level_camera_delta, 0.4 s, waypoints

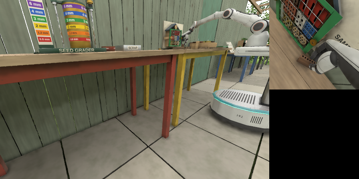R 768 -69 1904, -1 100 0, -86 0 51, 17, tips 22 46 177, 34 83 179, 9 84 178, -14 57 94, -30 55 85. Base. Camera 807, -1 33 94, 100 2 0

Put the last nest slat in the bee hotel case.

R501497500500499499483t503530489i497485494m499488494r500500496l501501496 B500500500
